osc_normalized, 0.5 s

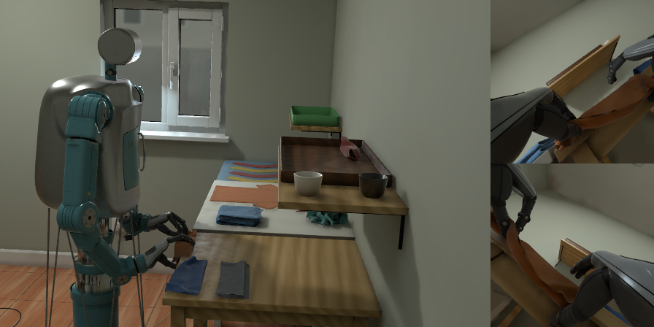R 334 -85 -6, 89 32 -33, 31 11 95, 78, tips 15 0 124, 21 93 125, 4 93 125. L 297 75 9, 82 -21 -53, -51 13 -85, 0, tips 13 -39 125, 17 -52 126, 5 -51 126. Base. Camera 626 -1968 710, -5 98 -21, 100 6 4

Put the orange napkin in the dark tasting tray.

[-0.086, 0.004, 0.040, 0.000, 0.022, 0.000, -0.62, 0.000, 0.000, 0.000, 0.000, 0.000, 0.000, 0.000, 0.000, 0.000, 0.000, 0.000, 0.000, 0.000, 0.000, 0.000, 1.00, 0.000, 0.000, 0.000, 0.000, 0.000, 0.000, 0.000, 0.000, 0.000, 0.000, 0.000, 0.000]
